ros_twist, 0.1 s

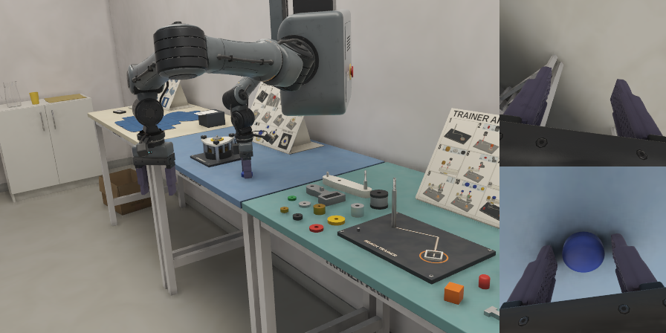R 314 -278 14, 0 0 -100, -35 94 0, 62. L 379 340 172, 0 0 -100, 100 -1 0, 67. Base. Camera -188 1470 601, 26 -92 -30, -97 -25 -7

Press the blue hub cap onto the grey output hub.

right_twist: {linear: {x: 0.000, y: 0.000, z: 0.000}, angular: {x: 0.00, y: 0.00, z: 0.00}}
right_gripper: {position: 0.022}
left_twist: {linear: {x: 0.000, y: 0.000, z: 0.000}, angular: {x: 0.00, y: 0.00, z: 0.00}}
left_gripper: {position: 0.067}
cmd_vel: {linear: {x: 0.000, y: 0.000}, angular: {z: 0.00}}
